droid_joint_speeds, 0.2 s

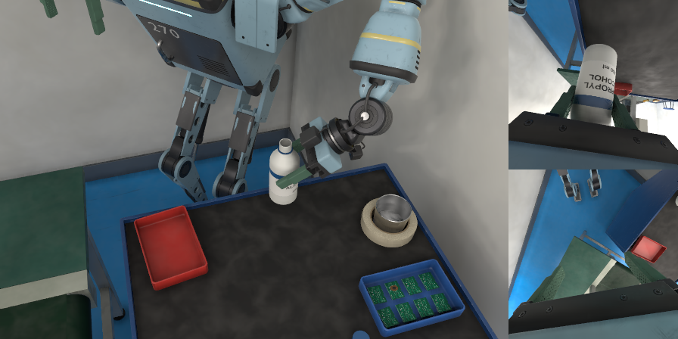R joints 158 6 -91 74 -51 103 -108, 433 14 1227, 0 0 -100, 0 100 0, 110. L joints 28 133 -46 117 24 46 52, 376 436 979, 43 -64 -63, 83 55 1, 59. Torso joints 397. Camera 979 712 1699, -59 -33 -74, -49 87 0

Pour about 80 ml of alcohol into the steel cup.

[-0.02, -0.02, -0.01, -0.03, -0.01, 0.00, -0.01, 0.00, 0.36, 0.43, -0.53, 0.19, -0.03, -0.03, 0.32, 0.58, 0.004]
